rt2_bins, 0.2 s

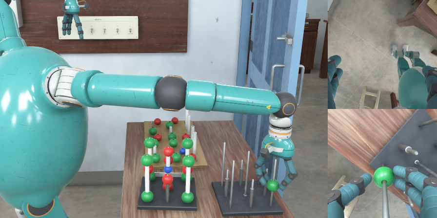R 407 -699 85, -1 0 -100, -18 98 0, 35, tips 0 -26 146, 12 25 147, -12 26 147. L 295 326 389, 0 0 -100, 0 -100 0, 126, tips 0 75 145, 12 -74 147, -12 -74 147. Base. Camera -439 -1275 657, 58 74 -34, 79 -61 1

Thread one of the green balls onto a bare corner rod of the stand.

0 128 128 148 128 128 128 154 128 123 128 128 133 128 128 133 127 128 128 128 128 128 128 0 128 128 128 128 128 128 128 128 128 128 128 128
